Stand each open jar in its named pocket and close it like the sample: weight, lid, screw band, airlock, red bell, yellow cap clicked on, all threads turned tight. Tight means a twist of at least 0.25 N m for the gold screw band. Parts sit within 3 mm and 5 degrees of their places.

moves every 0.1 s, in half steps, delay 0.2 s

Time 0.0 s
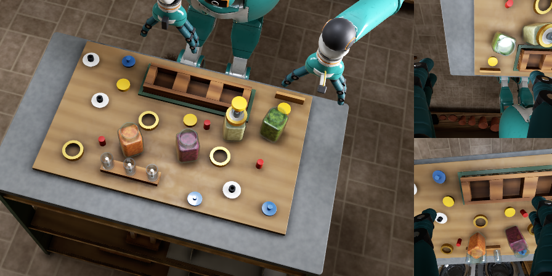C564 R487811480500600500596500474126t500425646i512574647m488574647e426766521 L583798436500600500403500525126t500575645i512426647m488426647e628761491

hold
R501494502e498528482 L500496500e503522484
R503482501498500501500e500564458 L510502499505498494500e508550464
R501478497e508578451 L506488498501498497500e504554459
R499486496500500500500e515568460 L495476497497500503500e499530475
R497500499502500499500e511546476 Le497512490
Re505520490 L496494501501502502500
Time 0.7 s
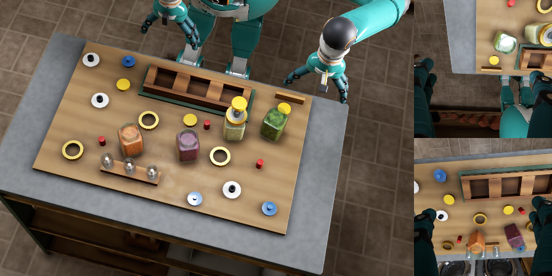C564 R488807480500600499596500474126t500425646i512574647m488574647e428780512 L584795436500600500403500525126t500575645i512426647m488426647e629770485

hold
hold
hold
B504500500
B515498502
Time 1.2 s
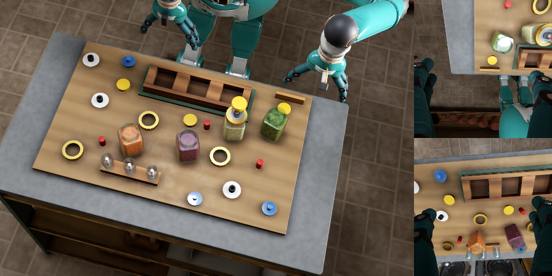C564 R487808480500600499596500474126t500425646i512574647m488574647e428783511 L583794436499600500403499526126t500575645i512426647m488426647e628770484

B530497504
B540496505
B541496504
L499502498 B531497503
B514498502
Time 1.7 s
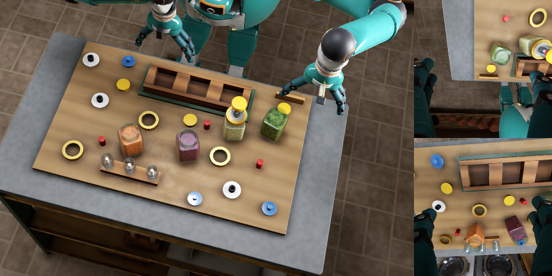C564 R483808464500600500597500475126t500425646i512574647m488574647e424783495 L579795421500600500403499524126t500575645i512426647m488426647e624770471

hold
hold
hold
hold
hold
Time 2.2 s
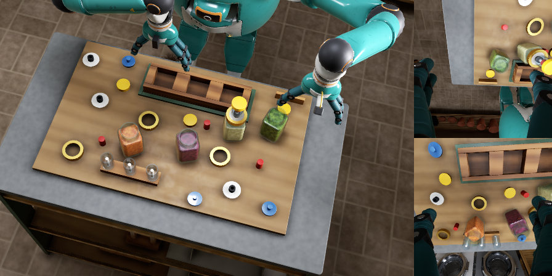C564 R482807463500600499597500475126t500425646i512574647m488574647e423783491 L579794420499600500403499524126t500575645i512426647m488426647e623770468

hold
hold
E505494
E517479
E527466
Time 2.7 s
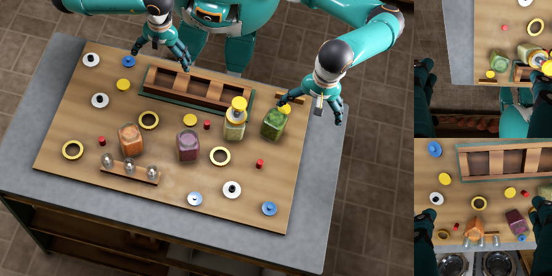C564 R482807462500600499597500475126t500425646i512574647m488574647e423783491 L579794419499600500403499524126t500575645i512426647m488426647e623770468

E526468
hold
hold
hold
hold
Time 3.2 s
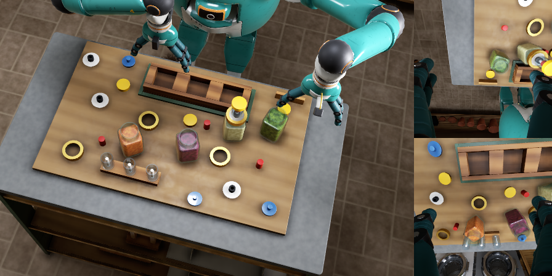C564 R482807462500600499597500475126t500425646i512574647m488574647e422783491 L579794419499600500403499524126t500575645i512426647m488426647e623770468

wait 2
R502500498t500501500i500499500m500499500
R506500487500496500500t500509500i500491500m500491500e506490499
R513500471500492500500t500512500i500488500m500488500e514476498
R527500445500484500500t500511500i500489500m500489500e533462492 Le500500500
R539502418500476500500t500508499i500490499m500490499e556454484
R547502398500472500500t500507500i500489500m500489500e578448480
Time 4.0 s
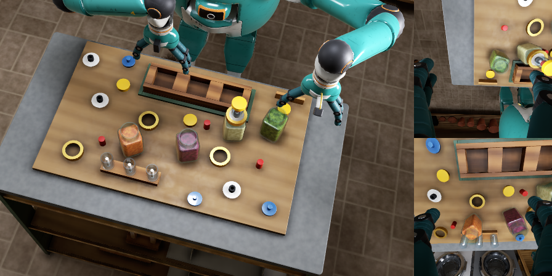C564 R484807457500600500598500479112t500435646i512564647m488564647e426778490 L579794419499600500403499524126t500575645i512426647m488426647e623770468

R550500392498470500500t500506500i500489500m500489500e595458475
R547498396496472501500t500506500i500489500m500489500e601482472
R543500407496474501500t500507500i500496500m500496500e605500472
R537510420498478498500t500507500i500496500m500496500e597510477
R529524436498482500500t500503500i500499500m500499500
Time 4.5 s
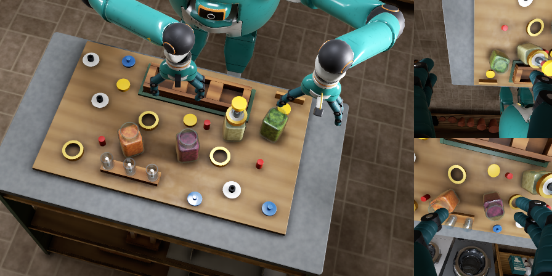C564 R496807431500600501600500505087t500444646i512549647m488549647e452771483 L579794419499600500403500524126t500575645i512426647m488426647e623770468

R519544456498488500500t500505501i500491500m500491500
R510564478t500500499i500499500m500499500
R503576493498498500500t500502500i500498500m500498500
R500574498t500502500i500503500m500503500
R500560500t500503500
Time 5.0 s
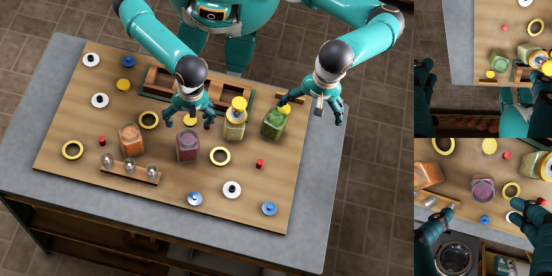C564 R502819419500600500599500516076t500450646i512544647m488544647e462778479 L579794419499600500403499524126t500575645i512426647m488426647e623770468

R500540500
R500522502
hold
R500502500
hold
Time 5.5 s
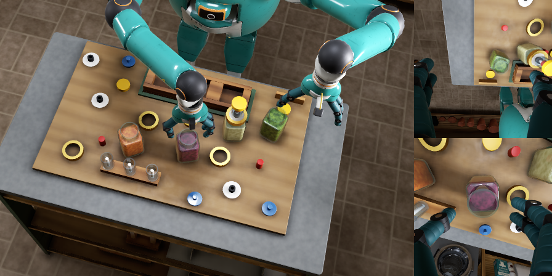C564 R502831419499600500599501517076t500453646i512546647m488546647e458784478 L579794419499600500403499524126t500575645i512426647m488426647e623770468

hold
R500510500500502498500
R500522500
R498536500502502500500e494512499
R500546500
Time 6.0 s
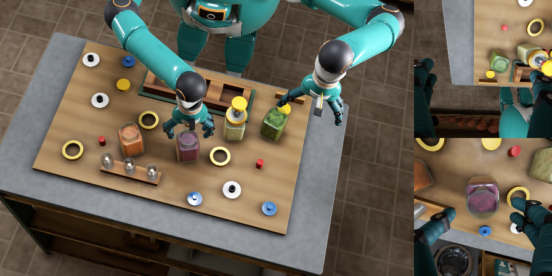C564 R502833419500600499599500516076t500453646i512546647m488546647e457785478 L579794419499600500403499524126t500575645i512426647m488426647e623770468

R502550500
R500548500
R500536500
R500522500
R500510500
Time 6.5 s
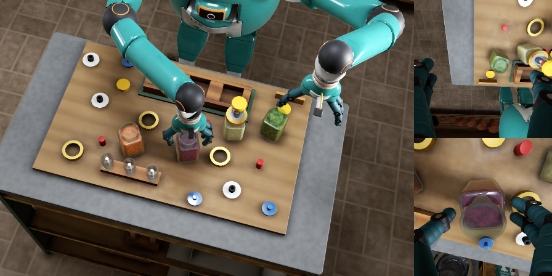C564 R502845419500600500599500515076t500453646i512546647m488546647e456791477 L579794419499600500403499524126t500575645i512426647m488426647e623770468

R500504500
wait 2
R500500500t500504500i500496500m500496500
R500502500
Rt500504500i500495500m500495500
Rt500505500i500495500m500495500
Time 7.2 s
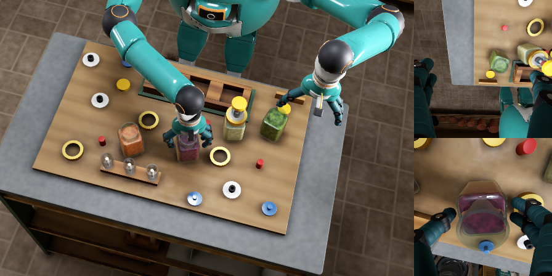C564 R502846419500600500599500515071t500456646i512544647m488544647e456791477 L579794419499600500403499524126t500575645i512426647m488426647e623770468

Ri500495500m500495500
Rt500505500i500495500m500495500
Rt500505500i500495500m500495500
Rt500505500i500495500m500495500
Rt500501500i500499500m500499500
R500498500t500511498i500491499m500491499
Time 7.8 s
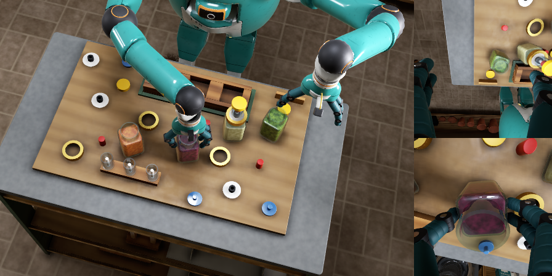C564 R502847419500600500599500515059t500461646i512537647m488538647e456792477 L579794419499600500403499524126t500575645i512426647m488426647e623770468

R499486504500502500500t500523494i500483496m500483496
R498470513t500531490i500476494m500476494
R497446539500506500500t500530491
R496430570500512500500t500531490i500476494m500475494e445452520
R502442595500518500500t500531491e437458523
R515466611502522500500e443468524
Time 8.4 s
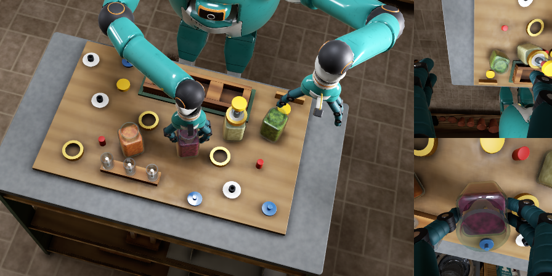C564 R501839425500600500599500512056t500463645i512536647m488536647e449785480 L579794419499600500403499524126t500575645i512426647m488426647e623770468

R531484610502524500500e466478516
R550492601502524500500e493482507
R570500589504524499500e526486496
R586496572502524500500e551484489
R597496556502522500500e573486487
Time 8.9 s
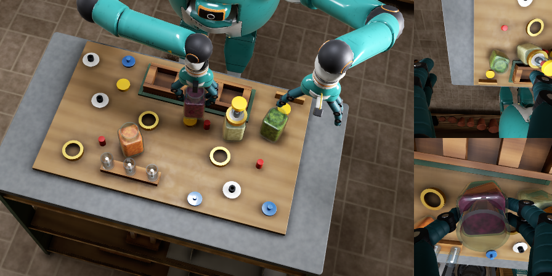C564 R510833452500600500600500491056t500463645i512536647m488536647e443779483 L579794419499600500403499524126t500575645i512426647m488426647e623770468

R599498542502520500500e583488488
R577498525502514500500e568488494
R551496513500508498500
R523498504
R506496501
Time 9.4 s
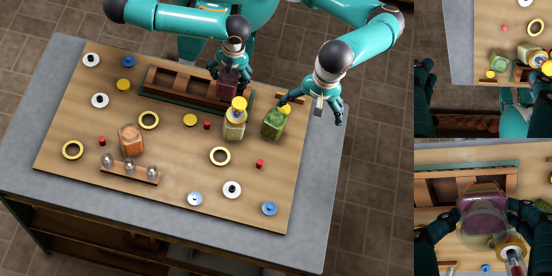C564 R533833464500600501597500474056t500463645i512536647m488536647e461776480 L579795419499600500403499524126t500575645i512426647m488426647e623771468

hold
hold
R500502498
R499508496
R500514498
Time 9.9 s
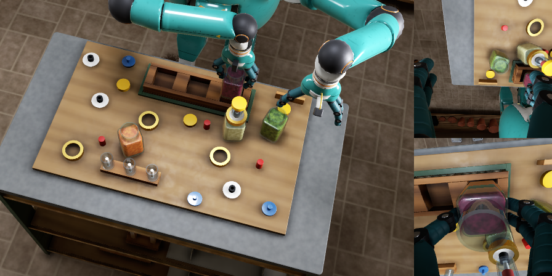C564 R535833464501600500596499473056t500463645i512536647m488536647e461776480 L579794419499600500403499524126t500575645i512426647m488426647e623771468

R500518500
R500520500
R500522500
R500524500
R500526502
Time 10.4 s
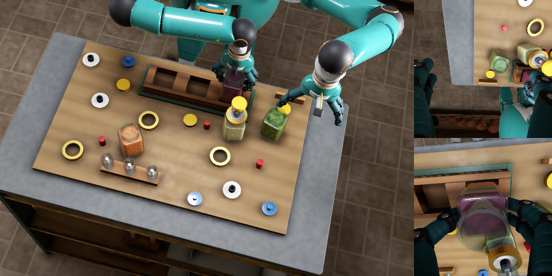C564 R534838463501600500596499473056t500463645i512536647m488536647e461780479 L579794419499600500403499524126t500575645i512426647m488426647e623771468

R500522502
R500516500
R500508500
hold
hold
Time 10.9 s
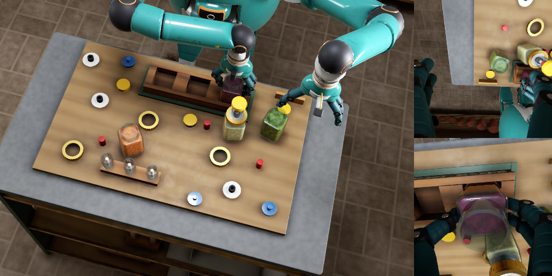C564 R535844463501600500596499473056t500463645i512536647m488536647e461782478 L579794419499600500403499524126t500575645i512426647m488426647e623771468

Rt500516497i500487498m500487498 Lt500492500i500509500m500509500
Rt500499500i500499500m500499500 Lt500488500i500512500m500512500
Rt500498500i500501500m500501500 Lt500489500i500511500m500511500
R500498500t500498500i500503500m500503500 L498500502t500491499i500511499m500511499
R498486500t500497500i500504500m500504500 L494500511500504500500t500493500i500511500m500511500e505492507
R498468500t500493500i500508500m500508500 L486500527500512500500t500494500i500511500m500511500e509482515
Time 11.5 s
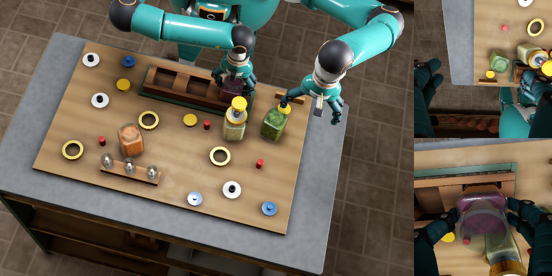C564 R535844463501600500596499473060t500461645i512537647m488538647e461782478 L579794419499600500403499524109t500564646i512438647m488438647e623771468

R500440500t500492500i500508500 L470498552500522500500t500494500i500511500m500511500e514476524
R500424500t500494500i500506500 L459500570500528500500t500493500i500505500m500505500e514484520
R493426495 L458504574498530500500t500493500i500505500m500505500e513490516
R482446489500496502500 L465516565500528500500t500494500i500501500m500501500
R457470473500488500500 L475532541500518502500t500495501i500508500m500508500
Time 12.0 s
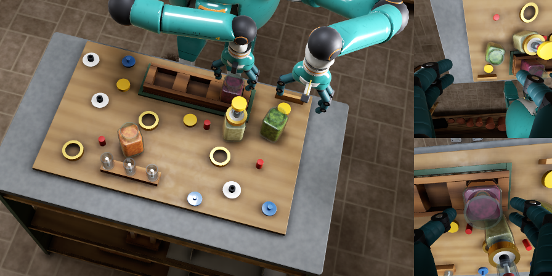C564 R534830463501600500596499474076t500453645i512546647m488545647e461775481 L571794431500600499409500541085t500554646i512452647m488452647e626766473

R432490461500482500500 L487552520502508502500t500500499i500501500m500501500
R408500447500478500500 L495568507t500499500i500502500m500502500
R394500439500472500500e429512510 L498578502t500485498i500509499m500509499
R389502436500470500500e429512514 L500582502t500497500i500498500m500498500
R390502438498472500500 L502582500i500497500m500497500
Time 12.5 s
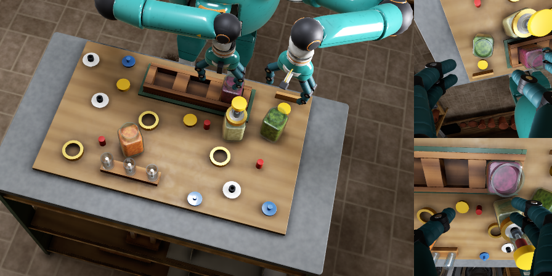C564 R517824454501600500599499488076t500453645i512546647m488546647e447776483 L567807439500600499414500551077t500549646i512456647m488456647e630771474

R390508438498472502500 L500576500t500506500
R387512436498472502500 L500568500
R389516436498470500500 L500548500
R390518438498470500500e464518512 L500528502
R396518441498474502500e475510510 L500512502
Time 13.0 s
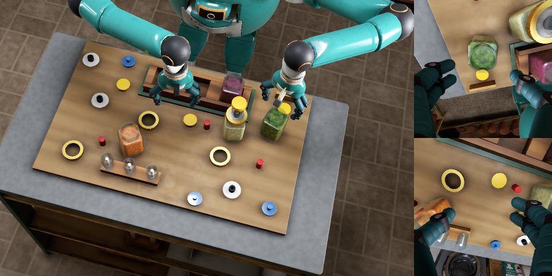C564 R487826437500600500599500515076t500453645i512546647m488546647e431782487 L567828439500600500414500551075t500547645i512454647m488454647e633776473

R408516447498476502500
R434510461498482500500
R459508477498488500500
R482504489 L500500500
R495502497
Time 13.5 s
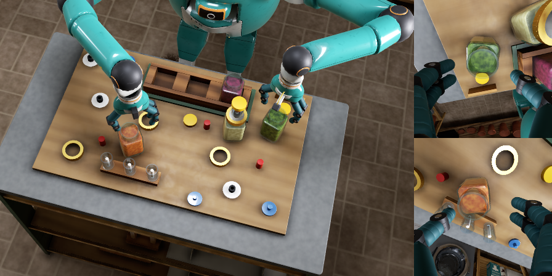C564 R463830424501600500594499535076t500453645i512546647m488546647e427785488 L567830439500600499414500551076t500547645i512454647m488454647e633777473

hold
hold
L500500500500502500500
R500500500 L500502498
R500510500502504502500 L499510496500498500500
R500522500502508502500 L499522494500496500500
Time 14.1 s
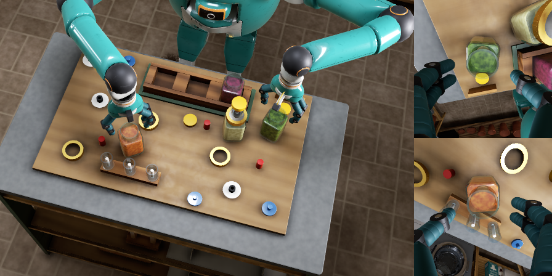C564 R461831423500600499593500537076t500453645i512546647m488546647e427785488 L567830439500600499414500551076t500547645i512454647m488454647e633777473

R500536500502508500500 L497536496500496500500
R500544500 L498546498
R500548500500502500500 L498550498500498500500
R502548502 L500548500
R502538502 L500538502
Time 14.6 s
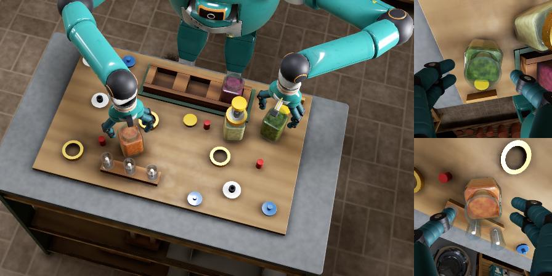C564 R461839423500600501595500532076t500453645i512546647m488546647e426790487 L566839438500600499413500549076t500547645i512454647m488454647e633780472

R500522500 L500524500
R500510500 L500510500
R500504500
L500500500
hold
